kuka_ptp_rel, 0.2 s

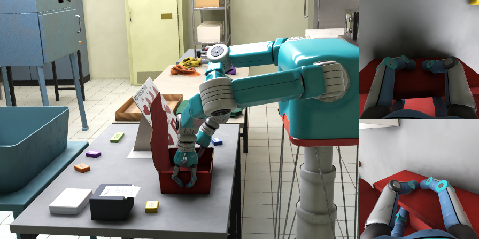R joints 83 35 -110 108 34 -64 -19, 477 -123 43, 58 0 -81, -58 71 -41, 10, tips 0 -11 122, 12 0 122, 0 12 122, -12 0 122. L joints 84 33 -102 88 83 -60 -61, 473 124 36, 8 3 -100, 71 70 8, 12, tips 0 15 117, 17 0 119, 0 -10 115, -10 0 116. Torso joints 486. Base. Camera 333 1661 714, 9 -96 -28, -100 -8 -4

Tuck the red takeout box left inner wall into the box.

R: PTP_REL {A1 0.01, A2 -0.06, A3 0.01, A4 -0.06, A5 0.05, A6 -0.01, A7 -0.03}
R: GRIP(0.0)
L: PTP_REL {A1 0.87, A2 -0.15, A3 -1.88, A4 3.17, A5 -6.48, A6 0.48, A7 6.33}
L: GRIP(0.0)
L: SET_thumb({thumb_x 0.0, thumb_y -3.1, thumb_z -0.4})
L: SET_index({index_x -2.9, index_y -1.0, index_z -1.5})
L: SET_middle({middle_x -1.0, middle_y 4.9, middle_z -2.5})
L: SET_ring({ring_x 4.6, ring_y -1.0, ring_z -2.8})
